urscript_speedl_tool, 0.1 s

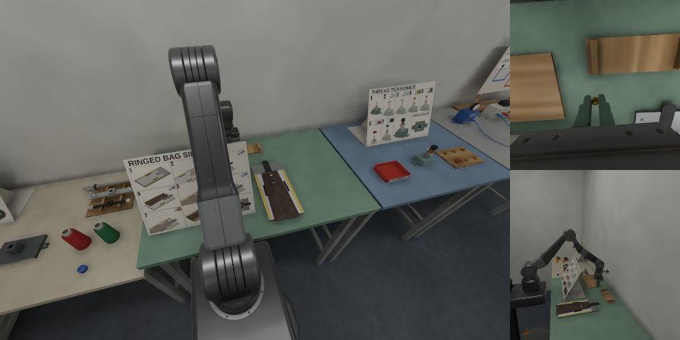R -129 646 726, -1 100 0, 96 0 28, 11. Base. Head -14 47. Camera 721, 0 73 68, 100 0 0

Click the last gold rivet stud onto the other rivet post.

speedl(in_tool([-0.119, 0.186, -0.011, 0.00, 0.00, 0.00]), a=5)
rq_move(254)
set_base([0.000, 0.000, 0.00])
set_head([0.00, 0.00])
